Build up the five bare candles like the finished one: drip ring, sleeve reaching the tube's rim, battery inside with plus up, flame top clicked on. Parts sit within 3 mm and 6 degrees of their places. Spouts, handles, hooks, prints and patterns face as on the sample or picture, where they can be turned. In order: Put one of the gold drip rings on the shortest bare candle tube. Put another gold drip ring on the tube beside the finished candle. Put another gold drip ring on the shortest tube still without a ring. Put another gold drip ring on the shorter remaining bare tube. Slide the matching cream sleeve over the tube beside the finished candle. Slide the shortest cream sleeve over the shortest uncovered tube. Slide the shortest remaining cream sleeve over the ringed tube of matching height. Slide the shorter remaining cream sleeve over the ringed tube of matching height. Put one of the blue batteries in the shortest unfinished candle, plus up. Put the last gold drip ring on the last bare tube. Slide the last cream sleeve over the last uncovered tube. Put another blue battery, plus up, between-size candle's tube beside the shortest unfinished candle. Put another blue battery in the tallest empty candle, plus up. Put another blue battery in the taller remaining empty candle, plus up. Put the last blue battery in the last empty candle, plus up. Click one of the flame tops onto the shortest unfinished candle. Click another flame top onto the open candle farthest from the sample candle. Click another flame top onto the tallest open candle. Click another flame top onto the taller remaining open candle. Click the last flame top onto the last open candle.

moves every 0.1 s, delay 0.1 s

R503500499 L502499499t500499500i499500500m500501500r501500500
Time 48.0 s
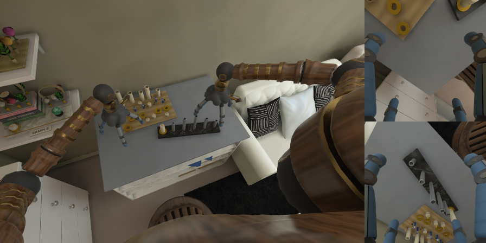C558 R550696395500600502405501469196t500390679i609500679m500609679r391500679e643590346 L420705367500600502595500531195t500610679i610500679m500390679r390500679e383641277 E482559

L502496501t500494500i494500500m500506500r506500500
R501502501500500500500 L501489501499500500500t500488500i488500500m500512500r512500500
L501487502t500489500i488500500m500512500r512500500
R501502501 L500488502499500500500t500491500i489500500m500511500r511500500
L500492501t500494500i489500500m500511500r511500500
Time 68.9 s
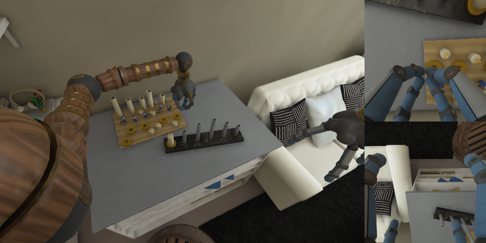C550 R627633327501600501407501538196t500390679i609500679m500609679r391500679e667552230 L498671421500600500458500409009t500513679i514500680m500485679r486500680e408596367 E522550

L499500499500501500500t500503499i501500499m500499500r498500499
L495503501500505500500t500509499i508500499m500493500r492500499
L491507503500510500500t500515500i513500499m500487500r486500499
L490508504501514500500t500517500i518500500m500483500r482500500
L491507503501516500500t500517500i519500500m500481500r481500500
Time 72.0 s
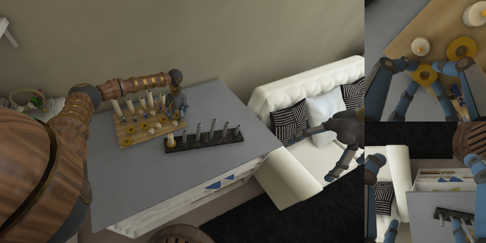C550 R627633327501600501407501538196t500390679i609500679m500609679r391500679e667552230 L488696427500600500411500455046t500533678i533500678m500467678r467500678e407604364 E522550

L499501499t500487493i477500488m501522488r523499488
Lt500486493i477500487m501523487r524499487
L499501499500500500500t500486492i476500486r525499486
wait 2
L499499499
L499498499
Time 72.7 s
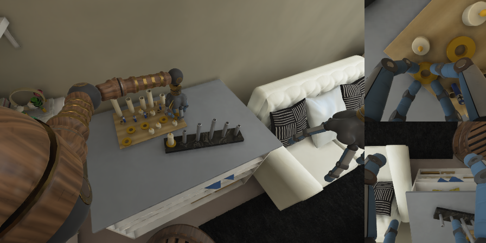C550 R627633327501600501407501538196t500390679i609500679m500609679r391500679e667552231 L488695427500600500411500455036t500527676i529499677m498472676r471501677e407603364 E522550

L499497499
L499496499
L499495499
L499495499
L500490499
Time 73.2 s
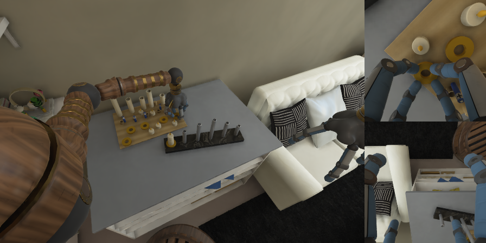C550 R627633327501600501407501538196t500390679i609500679m500609679r391500679e667552230 L488694427500600500411500455035t500527676i529498676m498473676r471503677e406603364 E522550

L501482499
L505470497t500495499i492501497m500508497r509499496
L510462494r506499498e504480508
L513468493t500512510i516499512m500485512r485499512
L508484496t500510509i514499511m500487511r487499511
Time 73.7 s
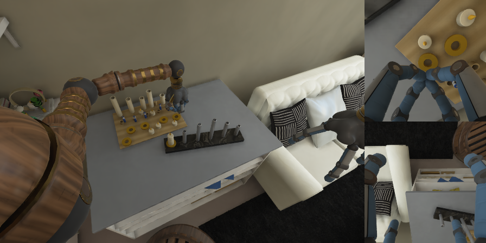C550 R627633327501600501407501538196t500390679i609500679m500609679r391500679e667552230 L490681426500600500411500455005t500514670i511501668m500490668r490501668e405597365 E522550

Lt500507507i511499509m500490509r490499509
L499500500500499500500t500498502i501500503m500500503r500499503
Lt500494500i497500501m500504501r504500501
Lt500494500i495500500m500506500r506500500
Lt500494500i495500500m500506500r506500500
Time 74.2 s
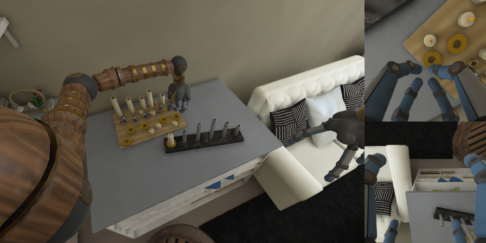C550 R627633327501600501407501538196t500390679i609500679m500609679r391500679e667552230 L493677425500600500411500454022t500521679i523500679m500479679r479500679e406595366 E522550

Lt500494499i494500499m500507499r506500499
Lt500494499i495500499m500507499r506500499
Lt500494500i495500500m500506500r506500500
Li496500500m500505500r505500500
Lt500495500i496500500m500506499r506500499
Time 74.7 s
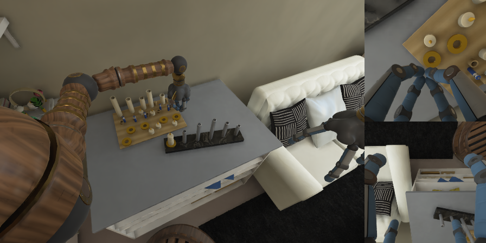C550 R627633327501600501407501538196t500390679i609500679m500609679r391500679e667552230 L493677425500600500411500454004t500512679i515500679m500488680r487500680e406595366 E522550

Lt500499500i498500500m500499499r500500499
L494502499500501500500t500507499i504500500m500493499r494500499
L488506500500503500500t500515500i510500499m500488498r489500498
L487508500500503500500t500517499i515500499m500484499r484500499
L489507499500502500500t500518499i518500500m500481500r482500500
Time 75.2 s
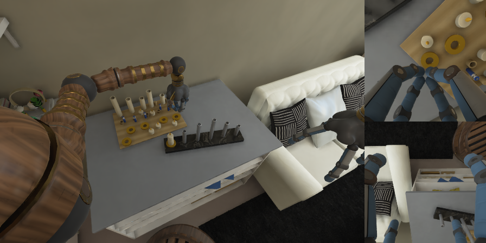C550 R627633327501600501407501538196t500390679i609500679m500609679r391500679e667552230 L489679425500600500410500456019t500521680i519500679m500482678r482500679e404596365 E522550

L492503499500502500500t500517499i519500500m500480500r481500500
Lt500513500i515500501m500485501r485500501
L499499499500500500500r491500500
hold
L500500499i501500500
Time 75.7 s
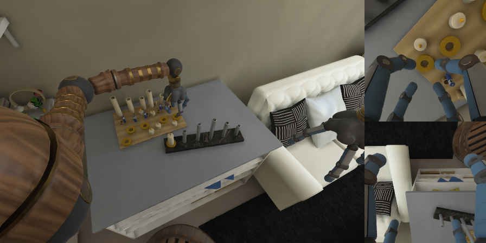C550 R627633327501600501407501538196t500390679i609500679m500609679r391500679e667552230 L487681425500600500409500458062t500541679i541500679m500460679r460500679e403596364 E522550

L500508500m500499500
L500518500
L500525500e509512500
L500528500t500498500i498500500m500502500r501500500e509513499
L500523499t500494500i495500500m500506500r504500500e508511499
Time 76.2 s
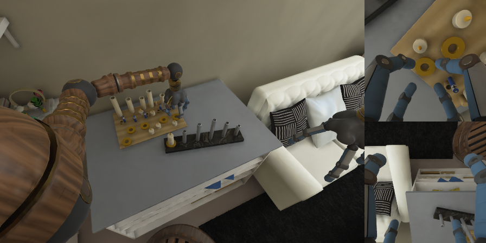C550 R627633327501600501407501538196t500390679i609500679m500609679r391500679e667552230 L487690426500600500409500458063t500541679i541500679m500459679r459500679e405601364 E522550

L499515499i495500500
L499506499t500494500i495500500m500506500r505500500
Lt500495500i495500500m500506500r505500500
L499499499t500495500i495500500m500506500r505500500
Lt500499499i498500499m500501499r505500500
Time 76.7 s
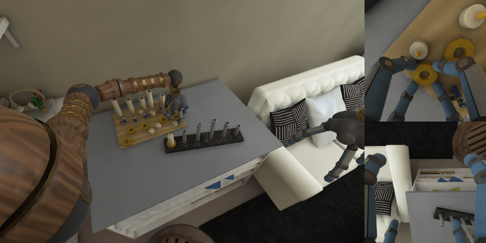C550 R627633327501600501407501538196t500390679i609500679m500609679r391500679e667552230 L487696426500600500409500458049t500534679i535500679m500465679r464500679e406604363 E522550

Lt500500499i500500499r505500500
L500499499t500492497i490500496m500511496r508500497
Lt500484493i478500490m500523490r518500491
Lt500477489i467500483m500532484r528500484
L499500499t500484492i477500489m500524488r520500489
